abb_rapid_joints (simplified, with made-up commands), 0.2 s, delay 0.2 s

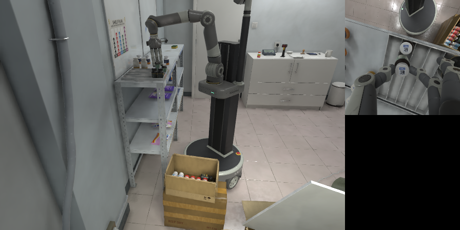R joints -7 9 -48 93 -35 101 -131, 408 -305 1210, -15 -10 -98, 50 85 -16, 30, tips 0 -29 176, 30 95 176, 0 25 178, -30 94 176. Torso joints 740. Base. Camera 1325 1140 1577, -53 -72 -46, -80 60 -3
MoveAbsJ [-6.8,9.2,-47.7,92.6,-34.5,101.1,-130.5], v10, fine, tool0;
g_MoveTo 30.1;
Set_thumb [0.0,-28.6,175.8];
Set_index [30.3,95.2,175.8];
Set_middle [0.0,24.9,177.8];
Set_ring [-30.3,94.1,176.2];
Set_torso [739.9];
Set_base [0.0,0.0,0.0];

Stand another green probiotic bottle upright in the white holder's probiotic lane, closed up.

MoveAbsJ [-7.0,9.3,-47.1,94.8,-32.5,98.0,-128.4], v50, fine, tool0;
g_MoveTo 15.3;
Set_thumb [0.0,-21.6,173.8];
Set_index [30.3,94.9,175.9];
Set_middle [0.0,13.4,174.0];
Set_ring [-30.3,94.2,176.1];
